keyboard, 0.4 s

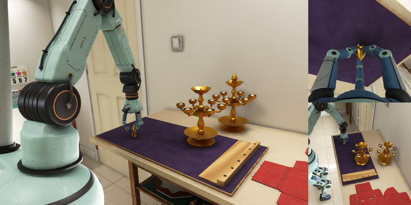R -114 367 936, 0 100 0, -69 0 73, 21, tips 0 -17 146, 16 10 147, -17 10 146. Base. Camera 418, -1 25 97, 100 6 0

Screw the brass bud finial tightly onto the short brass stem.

> d37 r62 s10 q8 x15 thumb 0 2 -2 index -2 -2 -5 middle 3 -1 -4
